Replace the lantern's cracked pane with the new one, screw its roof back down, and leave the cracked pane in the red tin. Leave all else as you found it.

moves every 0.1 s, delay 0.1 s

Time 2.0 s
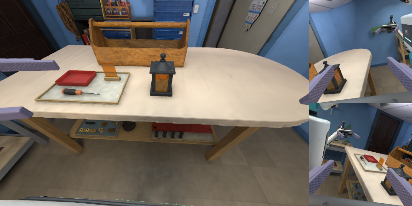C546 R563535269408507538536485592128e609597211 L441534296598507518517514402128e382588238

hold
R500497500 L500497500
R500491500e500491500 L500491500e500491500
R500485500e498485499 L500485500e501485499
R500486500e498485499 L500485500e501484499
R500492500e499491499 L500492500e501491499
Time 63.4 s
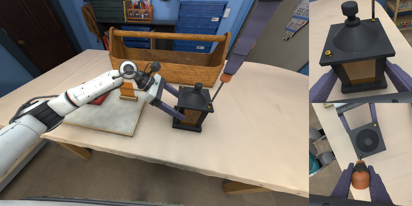C546 R547532309500600500573500569033e597477254 L532585324581557484480500402102e415565297

R500500499500558500500e501502501
R500500499500558500500e499499499
R499499499500558500500e499499500
R499499499500558500500e501501502
R500500500500558500500e501501502
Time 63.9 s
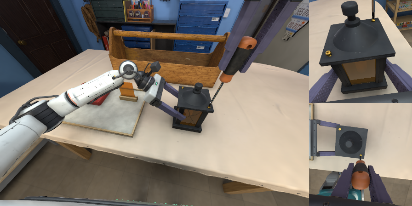C546 R547532309500600500594500467033e597477254 L532585324581557484480500402102e415565297

R500500500500558500500e498499500
R499500500500558500500e498499499
R499499500500558500500e499500500
R500500500500554500500
R500504499500534500500
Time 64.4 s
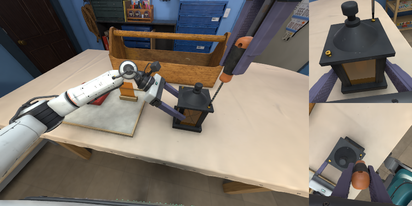C546 R547532309500600500515500401033e597477254 L532585324581557484480500402102e415565297

R500507499500508500500
R500505499500478500500
R500503499499454500500
R500503500499443500500
R501503500499441501500e509513511
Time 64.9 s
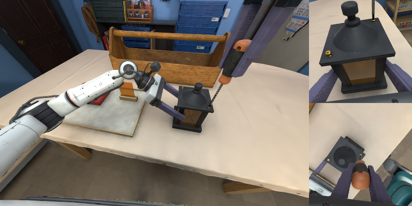C546 R547533309501600500549500413033e599480257 L532585324581557484480500402102e415565297

R501503499500441501500
R501503499500441501500
R500503500500441500500
R501503500500441501500e506513510
R501503500500440501500
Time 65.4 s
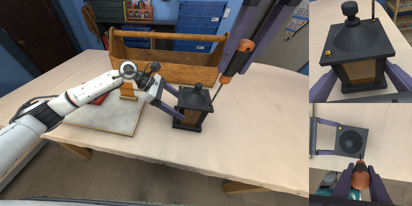C546 R547533309501600500600499492033e602485262 L532585324581557484480500402102e415565297

R500503500500440501500
R500503501500441500500e504512510
R500503501499441501500e503505504
R500503501499441501500e502502500
R500503500500441501500e502503500
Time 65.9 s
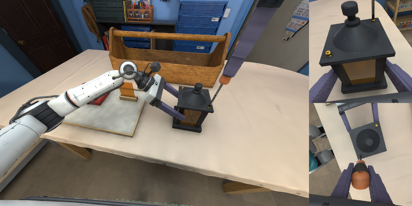C546 R547533309501600500552500585033e604490266 L532586324581557484480500402102e415565297

R499503500500441501500e502502500
R499503500500441501500e502503501
R499503500499440501500e501501500
R499503500499440501500e501502501
R499503500499441501500e502502501
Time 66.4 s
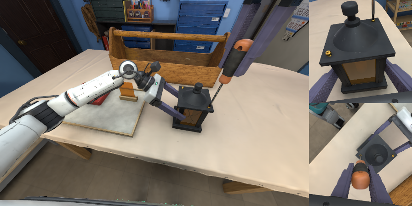C546 R547533309501600500439500579033e603490266 L532585324581557484480500402102e415565297

R499503500499441501500e501501500
R499503499499441501500e501503501
R499503499500445501500e501500499
R499499499499465501500
R499495499499490500500
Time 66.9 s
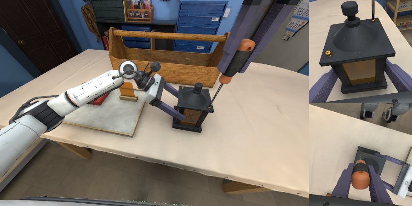C546 R547533309500600500400500501033e603490266 L532585324581557484480500402102e415565297

R500494499500521500500e497492494
R500496499500545501500e497488489
R500499500500556500500e497487488
R501500500500558500500
R501500499500558500500e496487488
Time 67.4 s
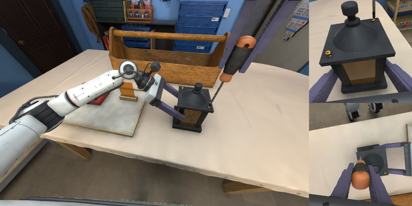C546 R547532309500600499419500559033e602486263 L532585324581557484480500402102e415565297

R501499499500558500500
R500499499501558500500
R500500499501558500500
R500500499500558500500
R500499499500558500500
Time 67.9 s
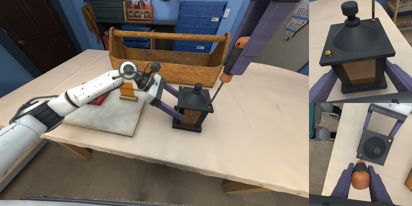C546 R547532309500600500515500599033e599480257 L532586324581557484480500402102e415565297

R500499499500558500500e495494494
R500500499500558500500e498499499
R500500499500558500500e500501501
R499499499500558500500e501501502
R499500499500558500500e500500500
